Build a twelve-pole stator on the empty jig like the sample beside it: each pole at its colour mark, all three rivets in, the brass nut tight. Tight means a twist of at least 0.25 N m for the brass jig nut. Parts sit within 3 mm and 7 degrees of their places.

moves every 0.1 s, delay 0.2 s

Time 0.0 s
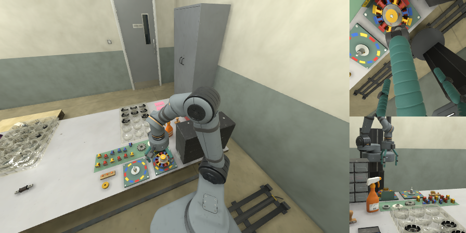C539 R478656345499600500594500535128e517546320

hold
B500503500
B500510500
B500520500
B500530500
B500540500
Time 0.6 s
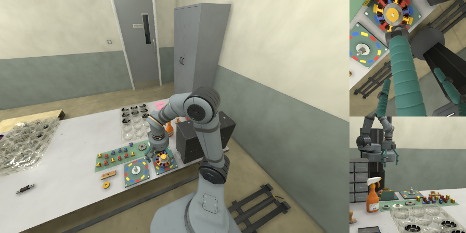C539 R478656345499600500594501535128e517546320

B500548500
B500555500
B500561500
B500566500
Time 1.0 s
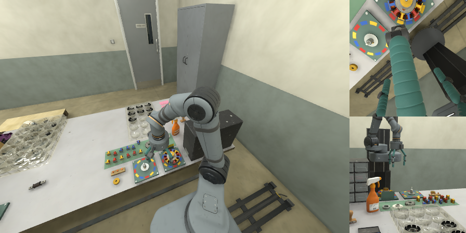C539 R478656345499600500594501535128e520546321

B500568500
B500568500
B500568500
B500567500
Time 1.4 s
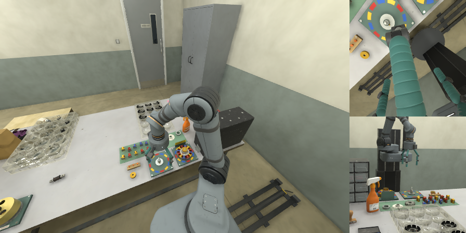C539 R478656345499600500594500535128e521546322

B500564500
B500558500
B500552500
B500545500
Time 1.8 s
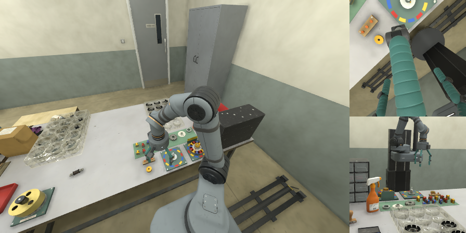C539 R478656345500600500594500535128e518546321

B500535500
B500526500
B500517499
hold
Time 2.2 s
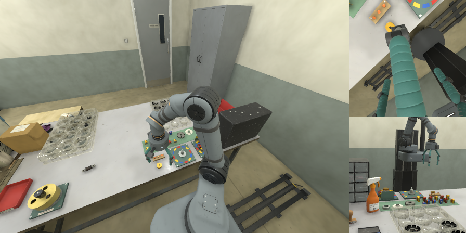C539 R478656345500600500594500535128e519546321

hold
hold
hold
hold
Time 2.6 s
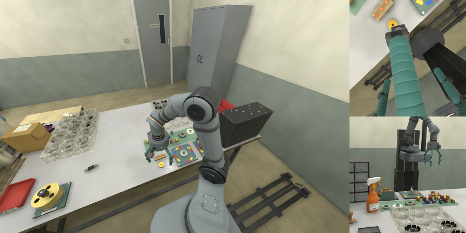C539 R478656345500600500594500535128e517546320

hold
hold
hold
R506499505500497500500
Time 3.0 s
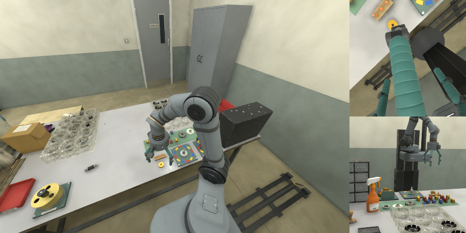C539 R478656345499600500594500535128e517546320

R513499510500494500500
R523498517500490500500
R531497523500486500500
R537497528500484500500
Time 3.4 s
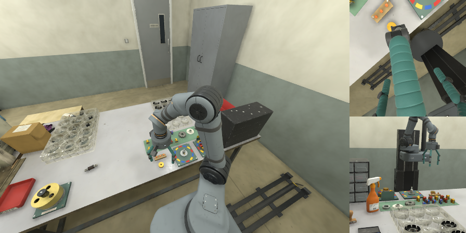C539 R482655348499600500591500541128e519546321

R539497530500482500500
R540497530500482499500
R539497530500482499500
R539497531500482500500
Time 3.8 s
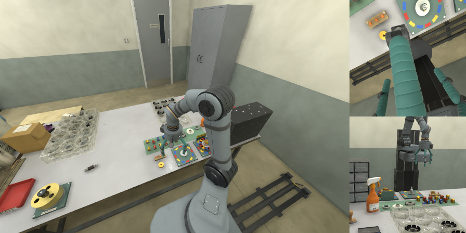C539 R500654361499600500576501564128e529546324

R539497530501482500500
R537497528501483499500
R534497526501484499500
R525498520500488499500
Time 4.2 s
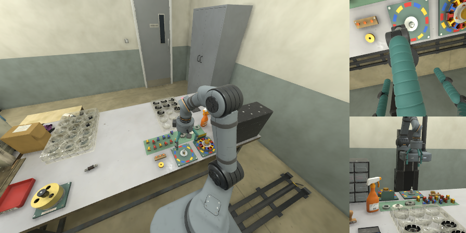C539 R515653372499600500559501580128e535547327

R517499514500492499500
R508499507501496499500
hold
hold
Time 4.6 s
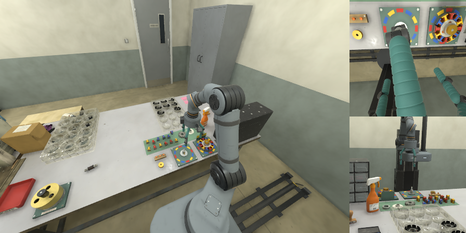C539 R525652379500600499546501589128e539548331

R500500500500500500500
hold
R500500500
hold
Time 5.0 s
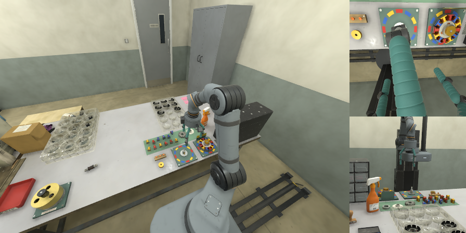C539 R525652379500600500545500589128e540548331

R499505500e502507499
R500514500e502515500
R501521500e500520500
R500523500e500522500
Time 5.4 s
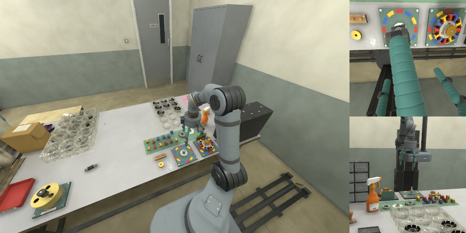C539 R525652379500600500545500589128e540548331

R499521500e500522499
R500515500e501517499
hold
hold
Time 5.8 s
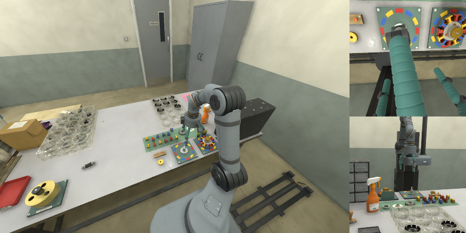C539 R525652379500600500545500589128e540548331

hold
hold
hold
R499505505500501500470
R498512513500502500500
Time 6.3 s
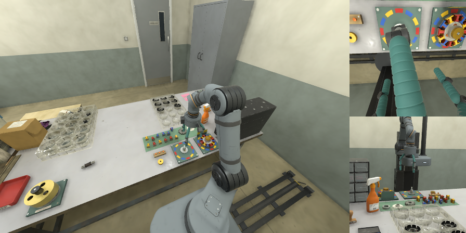C539 R525652379500600500545500589128e540549331

R496520523500503500500
R496526531500504500500
R495531536501505500500
R495533538501506500500
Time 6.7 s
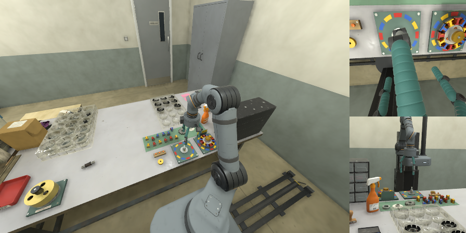C539 R524656385500600500548500588115e538552337

R494532539501506500500
R495531541501506500500
R494530542502506500500
R494529544502506500500
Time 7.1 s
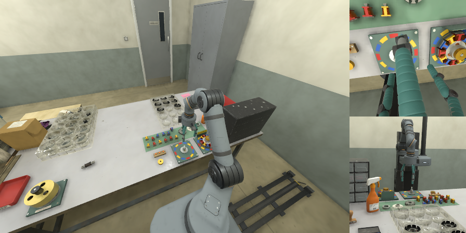C539 R522670400500600499555501584098e534564354

R494524545502507500500
R494520546502507500500
R493518546502506500500
R494516543501506500500
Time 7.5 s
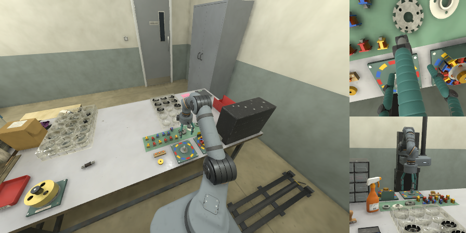C539 R520682419500600499563501578098e529579369

R495511534501505500500
R497507524502503500500
R499503512
hold
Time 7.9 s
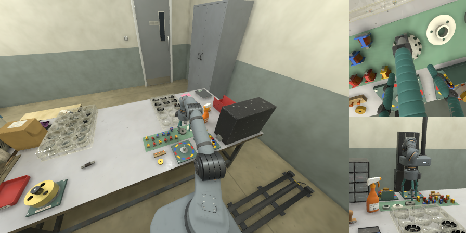C539 R518688435499600499569501572098e524599380

R500500502
hold
hold
R500509500500500500494
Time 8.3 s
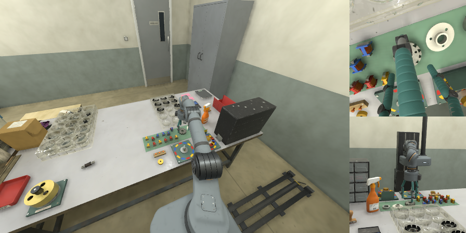C539 R518689439500600500570500572098e523603381

R500518500
R500522500
R500518500
R500510500
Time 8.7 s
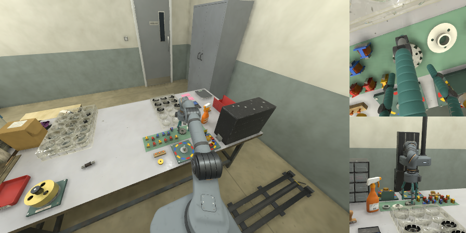C539 R518694439500600500570500572092e523607382

R500503501500500500460
R500500501500500500460
R500500500500500500460
R500500499500500500460
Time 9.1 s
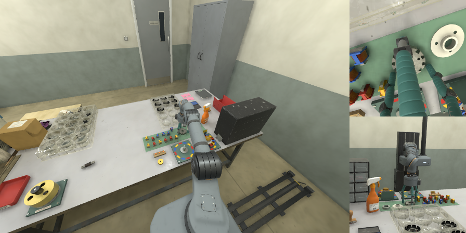C539 R518698439500600500570500571089e522609382

R500500500500500500490
R500500500500500500490
R500498500501500500490
R500491500
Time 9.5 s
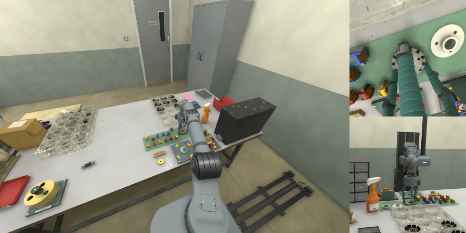C539 R518698439500600500570500571076e522609382

R500480500
R500464497500502500500
R500455491500504500500
R500461478500508500500e508454484
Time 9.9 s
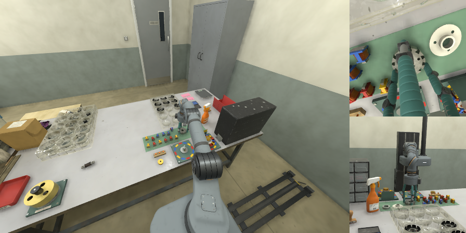C539 R518695438500600501570500571075e523605381

R501473464499513500500
R501485452499517500500
R501492447499520500500
R500497443499521500500
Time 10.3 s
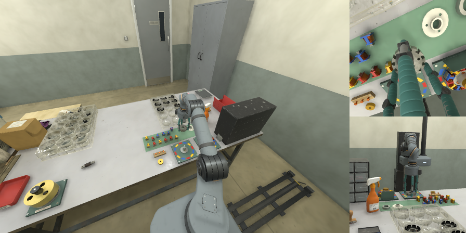C539 R518680430500600501578499563075e526586374

R501499442498522500500
R501500444498521501500
R501500446498520501500
R501500455498517500500
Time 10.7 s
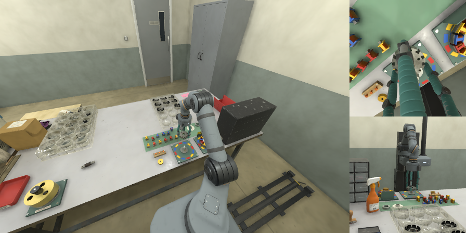C539 R518678407500600502593499536075e529569360

R500500467498513500500
R500500481499507500500
R500499493
hold
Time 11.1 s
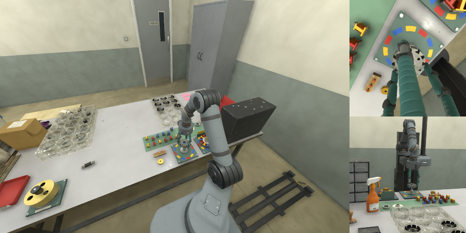C539 R517679388500600501599500512075e530561350

hold
R500500500
R500504500
R500509500
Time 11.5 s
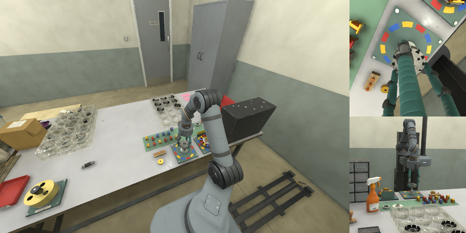C539 R517679386500600501600500510075e530561349

R500513500
R500515500
R500513500
R500510500
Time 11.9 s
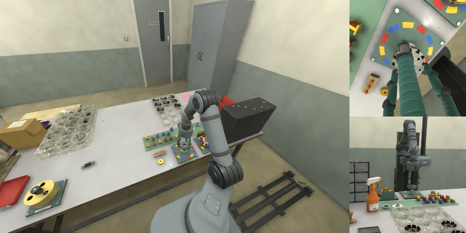C539 R517683386500600501600500510075e529563351

R501508499
R500508500500500500500
R500509500
R500509500
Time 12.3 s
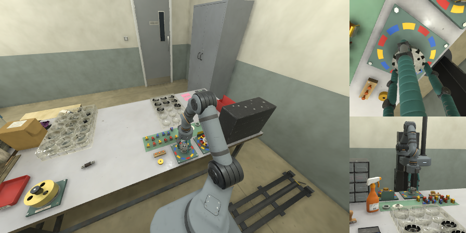C539 R517688386500600501600500510075e528566354

R500508500
R500508500
hold
hold
